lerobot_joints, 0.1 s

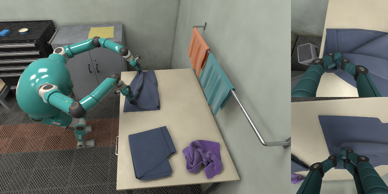R joints 120 79 -72 98 82 -80 -36, 642 -276 891, 42 -4 -90, 11 99 1, 0, tips 0 -4 145, 12 7 148, -12 -1 146. L joints 128 45 -83 66 -103 66 -41, 759 78 870, 54 -6 -84, -10 -100 1, 0, tips 0 0 143, 12 -4 147, -12 -16 144. Torso joints 303. Base. Camera 595 -1093 1802, 12 66 -74, 98 -18 0
{"right_j1.pos": 119.7, "right_j2.pos": 78.9, "right_j3.pos": -72.3, "right_j4.pos": 97.8, "right_j5.pos": 81.5, "right_j6.pos": -80.2, "right_j7.pos": -35.8, "right_grip.pos": 0, "right_thumb_x.pos": 0.0, "right_thumb_y.pos": -3.7, "right_thumb_z.pos": 145.2, "right_index_x.pos": 11.5, "right_index_y.pos": 7.2, "right_index_z.pos": 148.0, "right_middle_x.pos": -11.5, "right_middle_y.pos": -0.9, "right_middle_z.pos": 145.5, "left_j1.pos": 127.5, "left_j2.pos": 45.1, "left_j3.pos": -83.3, "left_j4.pos": 66.4, "left_j5.pos": -102.9, "left_j6.pos": 66.2, "left_j7.pos": -41.4, "left_grip.pos": 0, "left_thumb_x.pos": 0.0, "left_thumb_y.pos": -0.2, "left_thumb_z.pos": 143.5, "left_index_x.pos": 11.5, "left_index_y.pos": -3.6, "left_index_z.pos": 147.3, "left_middle_x.pos": -11.5, "left_middle_y.pos": -15.5, "left_middle_z.pos": 144.1, "t1.pos": 303.4, "forward.pos": 0.0, "left.pos": 0.0, "turn_left.pos": 0.0}

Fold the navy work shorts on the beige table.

{"right_j1.pos": 119.7, "right_j2.pos": 78.0, "right_j3.pos": -72.2, "right_j4.pos": 96.5, "right_j5.pos": 81.6, "right_j6.pos": -80.3, "right_j7.pos": -36.7, "right_grip.pos": 0, "right_thumb_x.pos": 0.0, "right_thumb_y.pos": 18.5, "right_thumb_z.pos": 131.7, "right_index_x.pos": 11.5, "right_index_y.pos": -14.2, "right_index_z.pos": 137.5, "right_middle_x.pos": -11.5, "right_middle_y.pos": -16.0, "right_middle_z.pos": 137.3, "left_j1.pos": 127.5, "left_j2.pos": 44.6, "left_j3.pos": -83.2, "left_j4.pos": 65.0, "left_j5.pos": -102.6, "left_j6.pos": 66.3, "left_j7.pos": -42.0, "left_grip.pos": 0, "left_thumb_x.pos": 0.0, "left_thumb_y.pos": -18.0, "left_thumb_z.pos": 131.5, "left_index_x.pos": 11.5, "left_index_y.pos": 15.8, "left_index_z.pos": 136.9, "left_middle_x.pos": -11.5, "left_middle_y.pos": -5.5, "left_middle_z.pos": 140.3, "t1.pos": 303.4, "forward.pos": -2.9, "left.pos": 0.0, "turn_left.pos": -0.1}
